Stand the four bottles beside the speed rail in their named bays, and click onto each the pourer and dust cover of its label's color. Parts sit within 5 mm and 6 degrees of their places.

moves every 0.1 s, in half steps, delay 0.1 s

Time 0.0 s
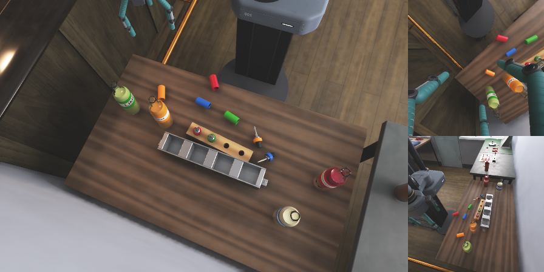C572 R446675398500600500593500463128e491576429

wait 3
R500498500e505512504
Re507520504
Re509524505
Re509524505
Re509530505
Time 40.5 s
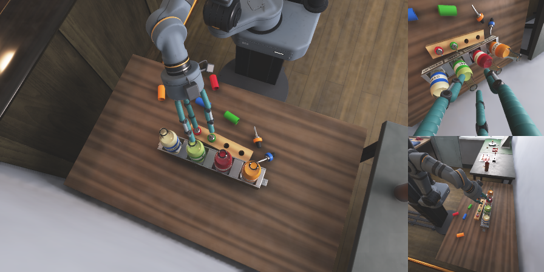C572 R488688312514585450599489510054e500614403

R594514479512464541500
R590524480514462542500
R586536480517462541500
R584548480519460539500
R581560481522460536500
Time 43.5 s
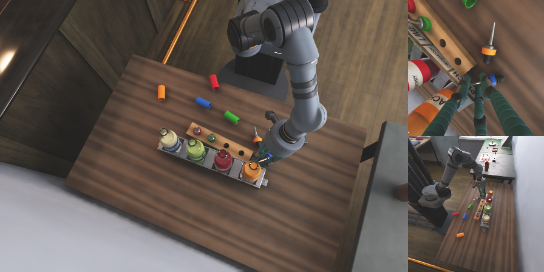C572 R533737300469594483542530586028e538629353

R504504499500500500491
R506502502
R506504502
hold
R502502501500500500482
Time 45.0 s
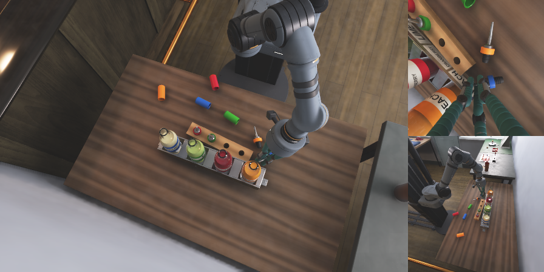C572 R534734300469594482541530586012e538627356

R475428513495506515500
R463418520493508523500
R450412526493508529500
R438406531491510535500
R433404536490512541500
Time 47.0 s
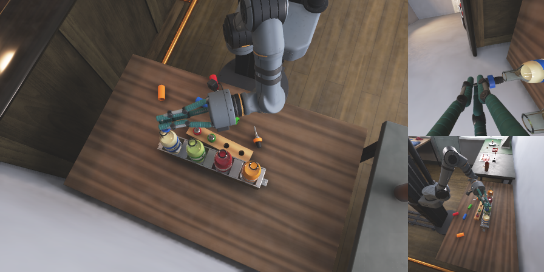C572 R457675314402502482492584554012e523625359

R496500501
hold
hold
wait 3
R500506500
R498512499498500499500
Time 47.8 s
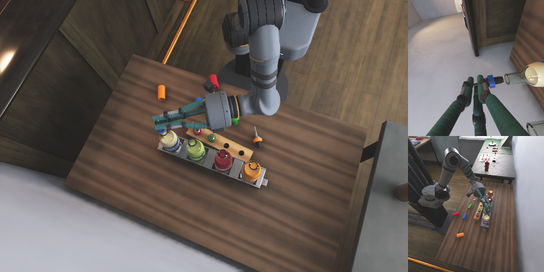C572 R456675314402500482490584553012e523625358

R498518499
R499522502498500499500
R501524502
R500524500
R500522500501500498500
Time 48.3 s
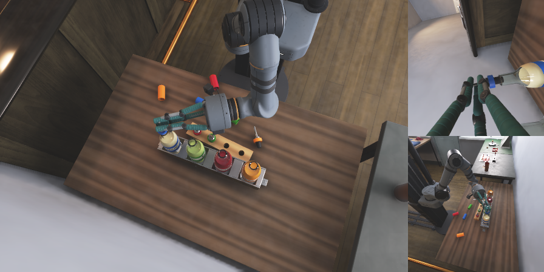C572 R456681314402500482490585552012e523629354

R500522500501500496500e497512495
R500522500501500496500
R501526498502500494500
R499532496504500493500
R497534495507500492500
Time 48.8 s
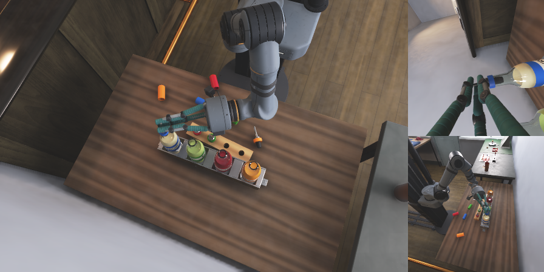C572 R456684315402501482491586550013e523631352

R495530494
hold
hold
R497518495506498495500
R497508495505498497500
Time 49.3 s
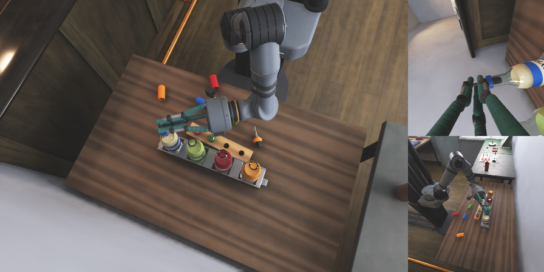C572 R456684315402501482492586551013e523631352

R497498495504500499500
R497488497502500501500
R498488499
hold
hold
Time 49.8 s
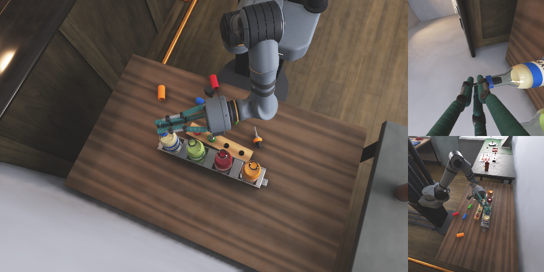C572 R456683314402501482491585552013e523629354

R500498500
hold
hold
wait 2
R502504501
R502508501499500502515
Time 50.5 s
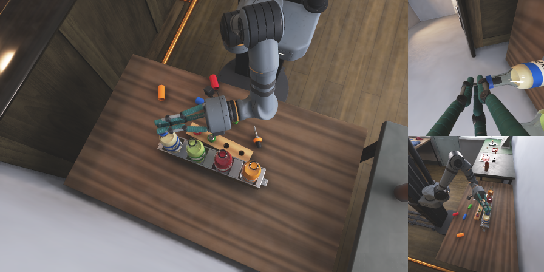C572 R456683314402501482491585552013e523630353

hold
hold
R498502499
R500502500
R506502500
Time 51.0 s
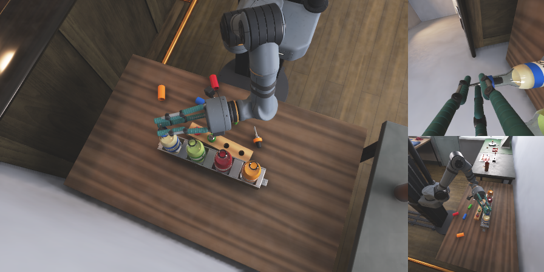C572 R456684314402500482491585551027e523630352

R514502502
R526502504
R540500506
R558504507501500498500
R569510513501500496500
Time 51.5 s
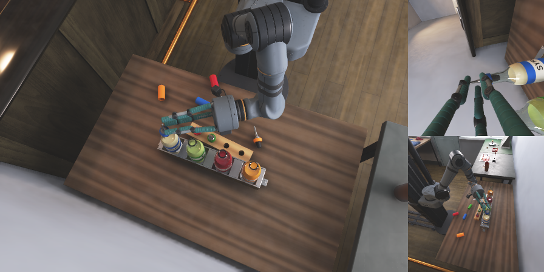C572 R465684316402501481491585552028e530630352

R577522513504500495500
R582534513504502493500
R585552509503502490500
R585566509504502487500
R581576510507502485500
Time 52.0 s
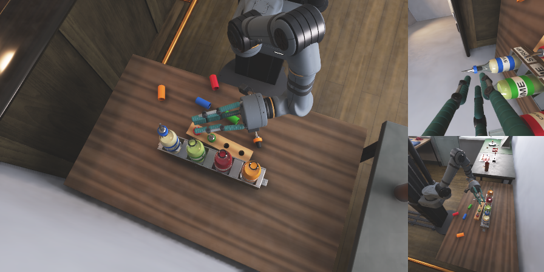C572 R487695319402508482497584554028e548634350

R579580510507502485500
R575582508505502485500
R569578507505502485500
R556566507504502487500
R544552505505500489500
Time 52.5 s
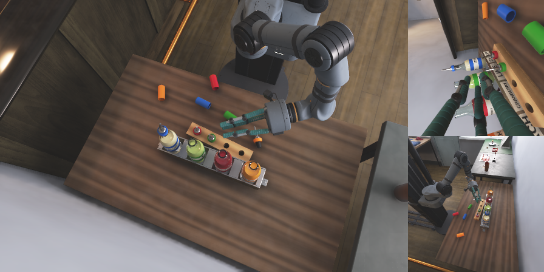C572 R506716321403520484507581558028e565645347

R530536503502500492500
R518522501502500494500
R508510500
hold
hold
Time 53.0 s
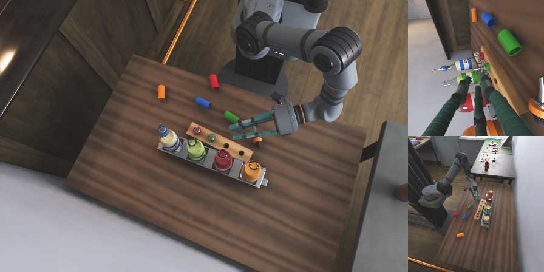C572 R511721322404524484510580559028e569647346

hold
hold
R489502503
R477506506502500501500
R460510507504500501500
R450512506504500499500
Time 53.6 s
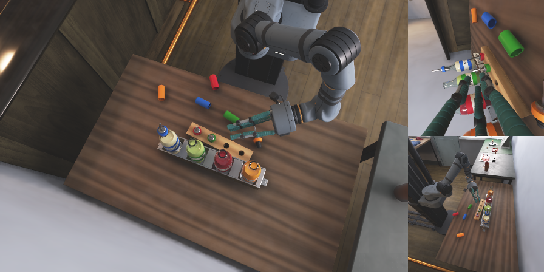C572 R507722323404524484510579560028e566648345

R443514501
R447514496
R452512494
R456510493
R466508496
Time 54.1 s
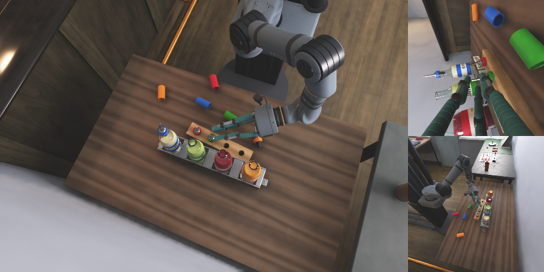C572 R493725322404524485510578561028e557650342

R478506497
R490506497
R499506498500500500491
R501506498
R499504498500500500472
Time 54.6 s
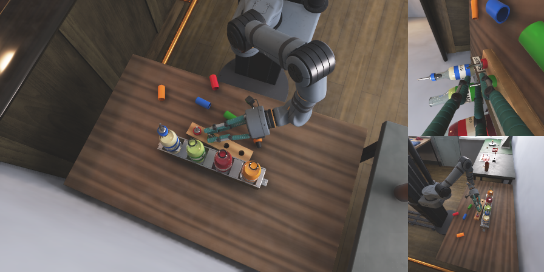C572 R489727321404524485510578561026e554651340

hold
R500500500
R502498501
hold
hold
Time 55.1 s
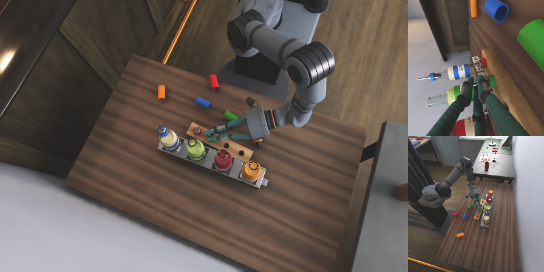C572 R489727321404524485510578561012e554651340

hold
R500494500
R500486500
R500472500
R500458500
R499440498499498502500
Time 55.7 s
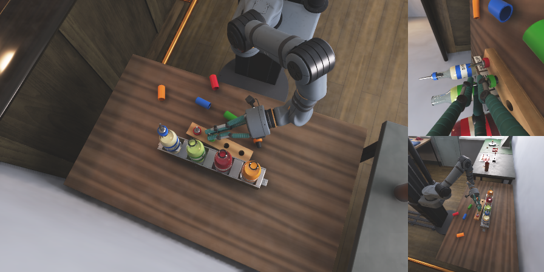C572 R489723321404525485511578561012e553646343

R495426494499496502500
R492412491499494502500
R490402486499490502500
R488392484499488502500
R485386481499486502500
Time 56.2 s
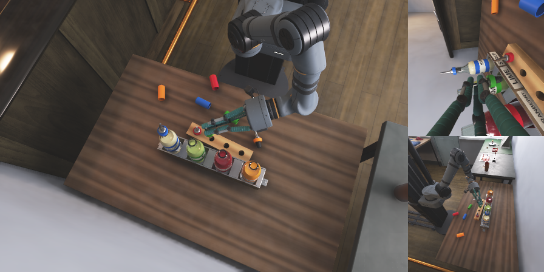C572 R488701319406526479507578562012e542627358

R484388478499484502500
R480394475499484504500
R476416470499484504500
R473442465499486504500
R472472462499486504500
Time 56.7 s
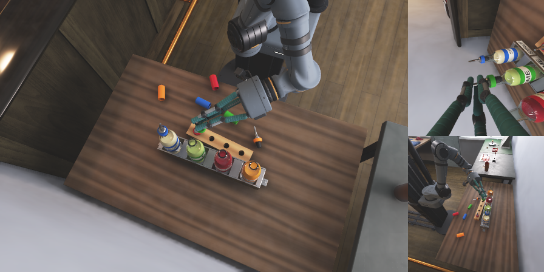C572 R482674311410526465498578562012e529616377

R473492465499488502500
R479506475
R487512481498496499500
R495510490
R499504498500498500500
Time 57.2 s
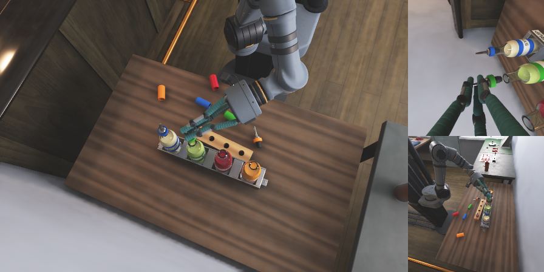C572 R477674305412524460494579561012e526617376

hold
hold
hold
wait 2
R501506498502500499500
R501512496
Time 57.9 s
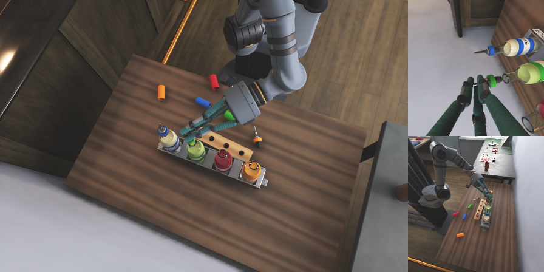C572 R477675305412525459494578562012e526617376

R502518499
R502522501
R500524500
R500524500502500499500
R500524500
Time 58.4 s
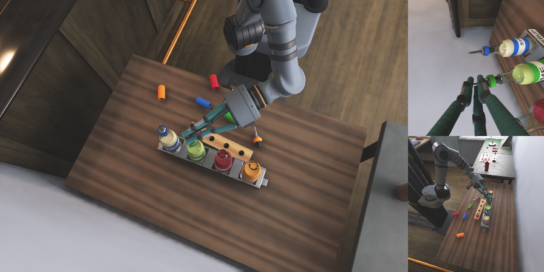C572 R477680305412525460494578562012e527618372

R500524500
R500524500501500496500
R500526500504500495500
R498532499506500494500
R498536499
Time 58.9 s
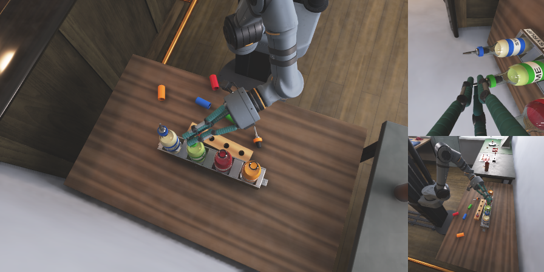C572 R477683305412525459494578562012e528619369

R497534497506500494500
R497528497
R497526497506500494500
hold
R497524497
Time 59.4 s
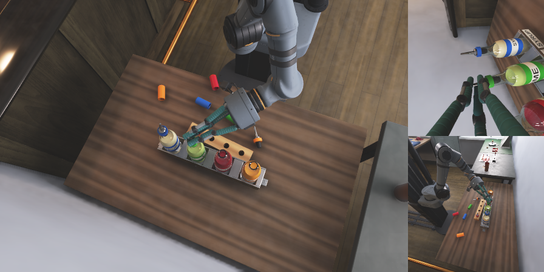C572 R477684305412526459494578562013e528620369

R497516497504500495500
R497506497503500497500
R497496497502500499500
R496488499500500500500
R498486499
R499490502499500502500
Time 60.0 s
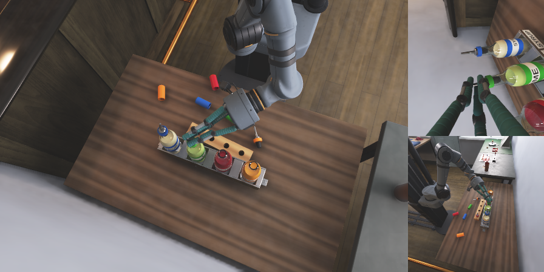C572 R477683304413527459494577563012e527619371

R502496501
hold
hold
hold
R500504500
R500508500499500502516
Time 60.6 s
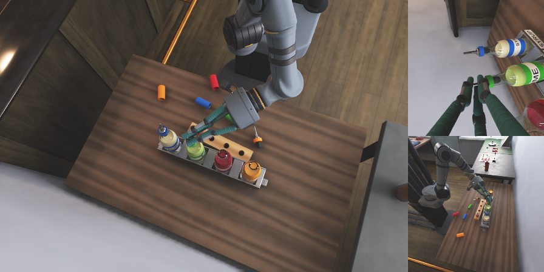C572 R477683304412526460494577563012e527619370

hold
hold
R500502500
R502504501
R508500502
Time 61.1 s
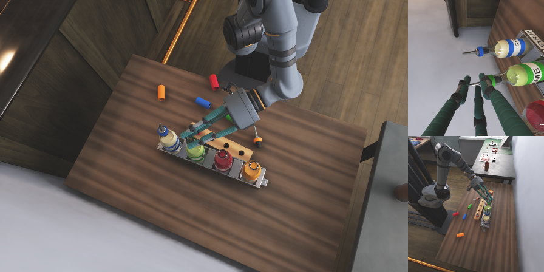C572 R477684305412525459493577563028e528619369

R515498507
R528494513
R538492518
R549498525500502500500
R549512532500506500500
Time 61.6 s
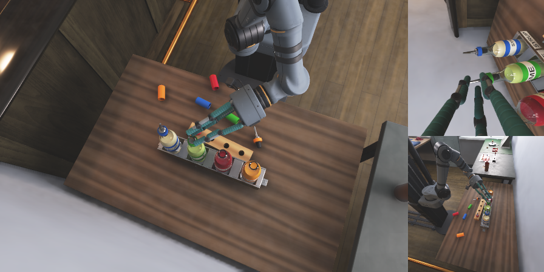C572 R484682308412525459493577563029e532618372

R543536536502510501500
R536558538504514501500
R528578540505516504500
R521594540505518504500
R517602541506520502500e565572432
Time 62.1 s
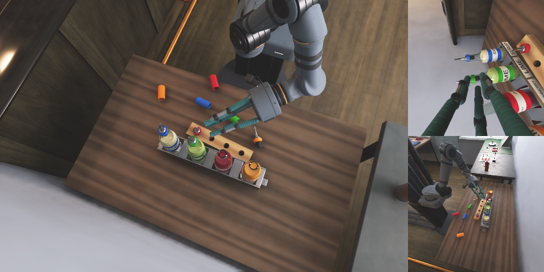C572 R494696318408524470498576565029e549628359

R515600540506520500500
R510586535504518499500
R509568526504514499500
R507546519
R504528514503504497500
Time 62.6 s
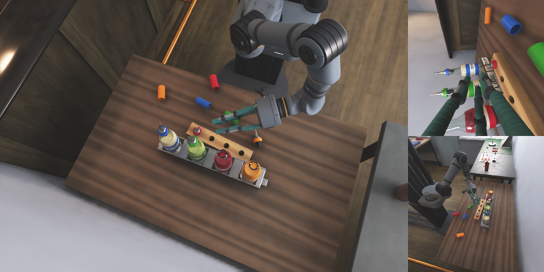C572 R497719327404522485506574567029e561645346

R502512507
R500504500501502498500
hold
hold
hold
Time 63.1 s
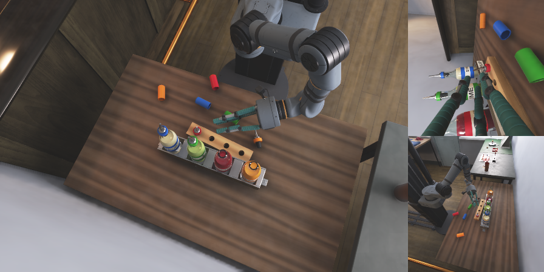C572 R497721328404523487508573568029e561646346

R491502503
R479506506
R462510507
R450512508
R445512502
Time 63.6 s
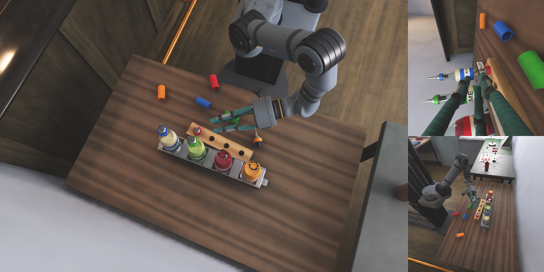C572 R492723329404523487508573568029e557647344

R446514498
R451512495
R456510495
R468508496
R478506497
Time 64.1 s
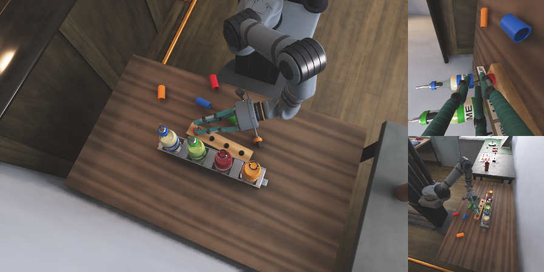C572 R478726329404523487509573568029e547650341

R491506495
R499506496502500501490
R501506498
R498504499500500500473
R498500499
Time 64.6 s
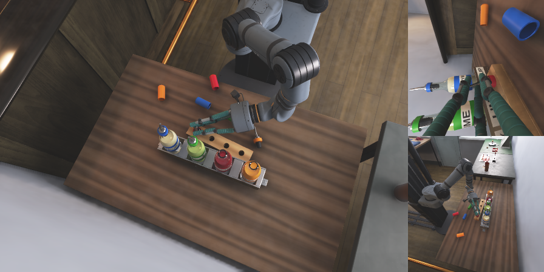C572 R476727328404523487508573568017e546652340

R502500499
hold
hold
hold
R500494500
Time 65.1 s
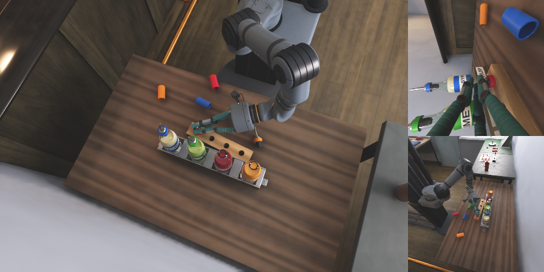C572 R477728328404523487508573568012e546651340

R500486500
R499476502
R500464500
R504448495500498500500
R507436490
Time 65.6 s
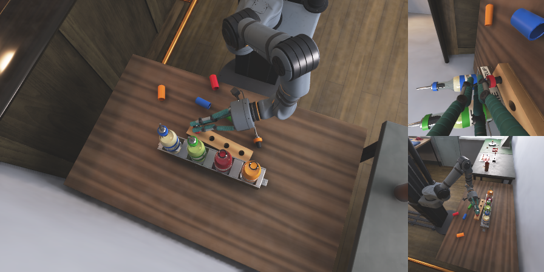C572 R477720327404524486508572568012e544643344

R514424481499494502500
R519416472499492502500
R526412462499490502500
R532408456499488502500
R536404452499486504500
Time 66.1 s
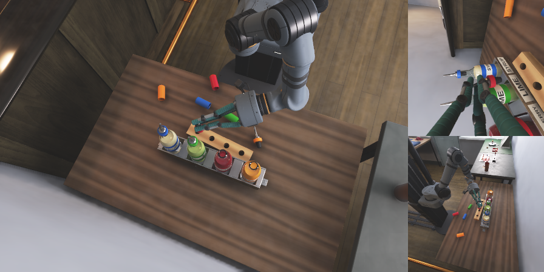C572 R483697319406525479504572569012e539626359

R536402450499486504500
R537408449499486504500
R537416447499486504500
R540436445499486504500
R540460445499486502500
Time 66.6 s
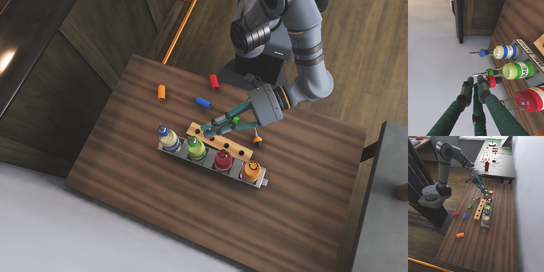C572 R492675306409525468495572569012e537619369

R536484450499488502500
R529500459498490501500
R522508469498492501500
R515512479500494500500
hold
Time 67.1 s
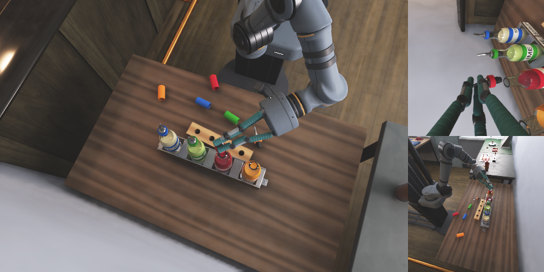C572 R500674296411523460489573568012e541621366

R501504498
hold
R500500500
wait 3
R501506498498500499500
R501512498
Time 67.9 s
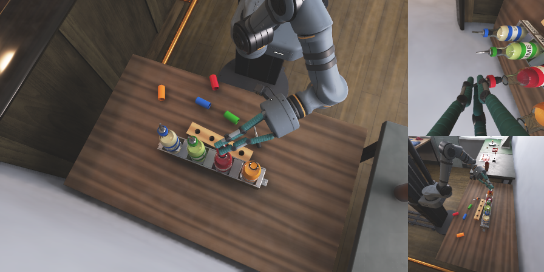C572 R500675296412524460489573568012e541621365

R501520498499500498500
R501522498499500498500
R500524500
R500524500
R500524500501500498500
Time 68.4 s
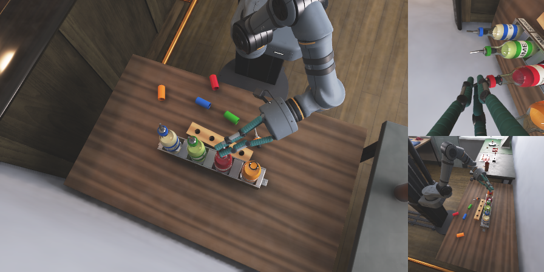C572 R500680295412524460490574567012e543623362

R500522500
R502522501501500496500
R502524501504500495500
R501532498506500494500
R499536498
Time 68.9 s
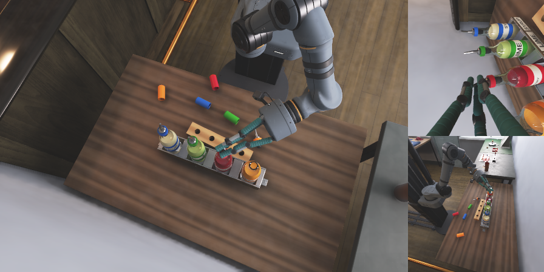C572 R500683296412525459491575565012e543624361

hold
hold
hold
R499516496
R499506496504500499500
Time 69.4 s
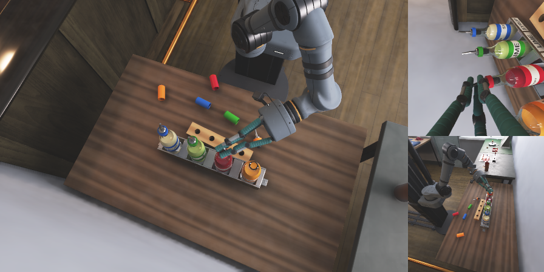C572 R500684296412525460491575566012e543624361

R499496496504500501500
R499488498501500502500
R500486500
hold
R502496501
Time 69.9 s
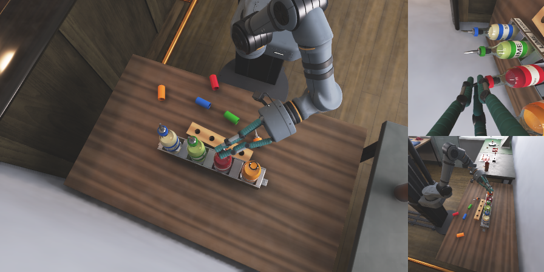C572 R500683295412525460490574567012e543623362

hold
hold
hold
R500502500
R500506500499500502516
R499506502
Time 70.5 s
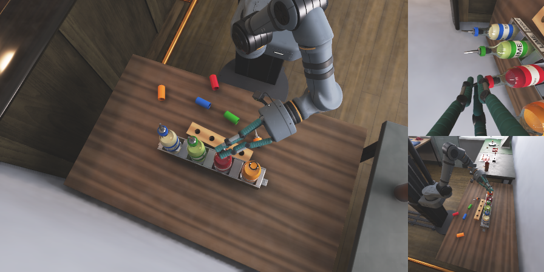C572 R500684295412525460490574567014e543624361

hold
R502502501
hold
hold
hold
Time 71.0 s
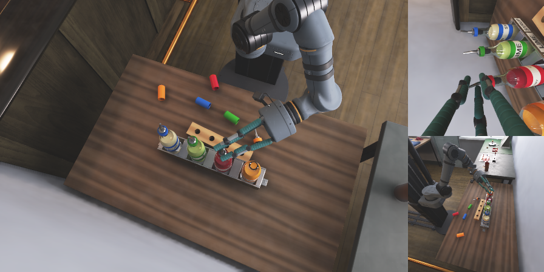C572 R500684295412524460490574567028e544624361

R506500502
R515496507
R529492513
R542490519499500498500
R549492525496502493500
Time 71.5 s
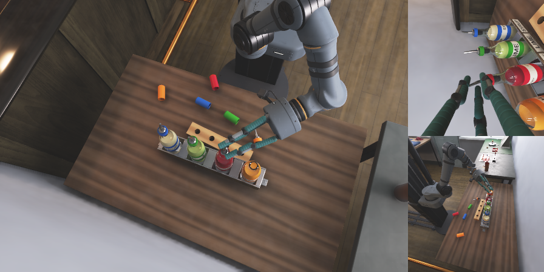C572 R506682298412524459490574566029e547623363

R548498527493506488500
R542506527488510478500
R532516526484512470500
R521526525480516463500
R514532523476520457500
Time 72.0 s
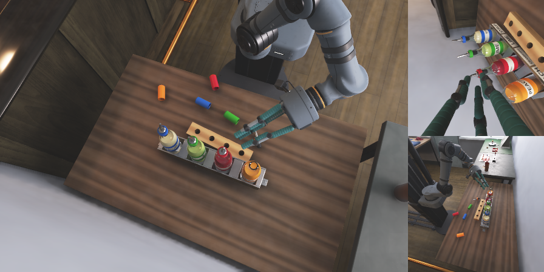C572 R516685305416539463513581556029e548620368

R511536520474522454500
R510538522475524453500
R512536522477526453500
R509536524481530454500
R510536522482532455500
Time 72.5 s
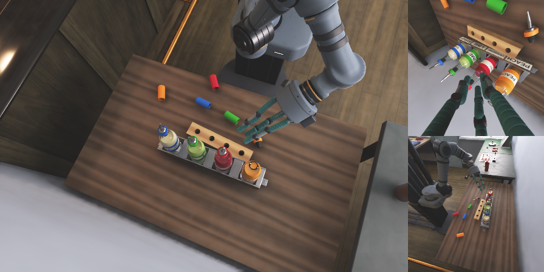C572 R519695311430565470558576529029e539618374

R512536522482534455500
R512536522484536457500
R511534524486536458500
R512534522490538459500
R511534524491540460500
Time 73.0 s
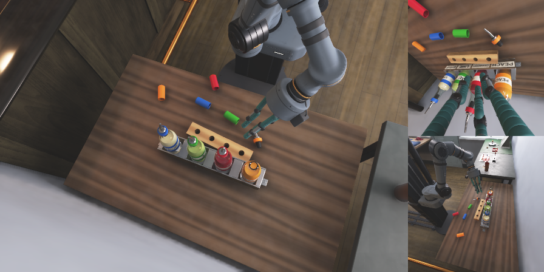C572 R522704317451585480587549495029e531616378

R512536522493542460500
R511534524495544461500
R511534524499544464500
R514534523500546465500
R514532523504546466500
